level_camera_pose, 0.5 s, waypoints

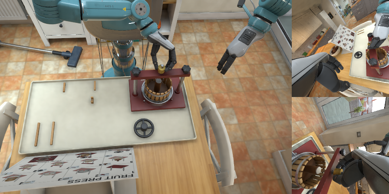R 103 649 491, -3 81 -58, 100 -1 -8, 20, tips 16 30 124, 22 63 125, 3 65 125. L 307 546 439, 0 100 0, 63 0 78, 40, tips 15 -20 125, 22 -74 126, 4 -74 126. Base. Camera 860, 6 88 48, 100 -6 0
R526662373497581442600499492020t500500500i500500500m500500500 L577636360500600500563500578040t500500500i500500500m500500500 B500500500

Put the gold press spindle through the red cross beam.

R526663373497581442600499492026t500496500i500504500m500504500 L577637360500600500563500578046t500503500i500497500m500497500
